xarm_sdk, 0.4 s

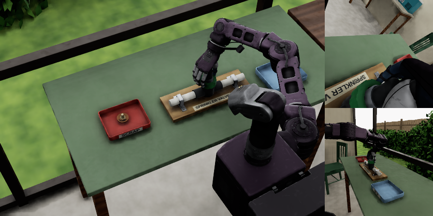R 544 -191 96, -1 0 -100, -32 95 1, 56, tips 13 2 104, 17 71 105, 3 70 105, -11 68 102, -23 70 92. Base. Camera -408 508 1388, 55 -30 -78, -49 -87 -2
arm.set_servo_cartesian([543.9, -191.4, 96.2, 179.6, -0.3, -161.4])
arm.set_gripper_position(589)
arm.move_thumb(13.1, 1.9, 104.4)
arm.move_index(17.4, 71.1, 105.2)
arm.move_middle(2.9, 69.6, 105.2)
arm.move_ring(-10.6, 67.9, 102.1)
arm.move_little(-22.8, 70.2, 92.2)
base.move(0.0, 0.0, 0.0)

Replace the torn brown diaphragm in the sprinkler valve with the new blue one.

arm.set_servo_cartesian([544.7, -192.9, 96.7, 180.0, 0.0, -161.4])
arm.set_gripper_position(390)
arm.move_thumb(16.2, 46.6, 93.6)
arm.move_index(16.6, 47.5, 101.5)
arm.move_middle(3.4, 56.4, 101.9)
arm.move_ring(-10.6, 66.5, 102.0)
arm.move_little(-22.8, 68.5, 92.0)
base.move(-0.1, -0.1, 0.0)
